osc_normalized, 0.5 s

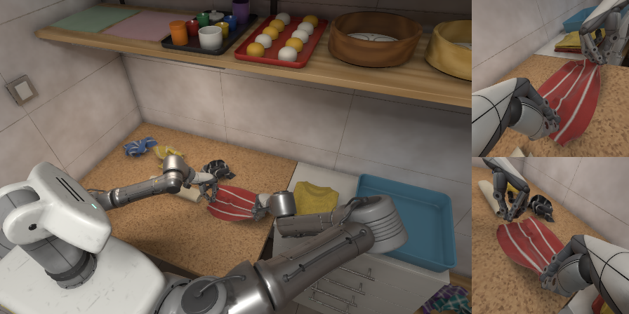R 576 -141 853, -17 18 -97, 85 52 -6, 0, tips 17 43 135, 26 50 134, 8 55 136, -11 47 60. L 589 68 851, -17 -19 -97, -85 52 5, 0, tips 17 -44 134, 26 -53 135, 6 -55 135, -11 -44 70. Base. Camera -28 -374 1806, 64 33 -69, 41 -91 -5

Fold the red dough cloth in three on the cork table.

[0.000, 0.000, 0.000, 0.000, 0.000, 0.000, 0.99, 0.000, 0.000, 0.000, 0.000, 0.000, 0.000, 0.000, 0.000, 0.000, 0.000, 0.000, 0.000, -0.070, -0.003, -0.002, 0.152, -0.137, 0.019, 0.34, -0.025, 0.160, 0.010, 0.003, -0.139, 0.006, 0.001, -0.145, 0.010, 0.000, 0.001, 0.009, 0.000, 0.000, 0.000]
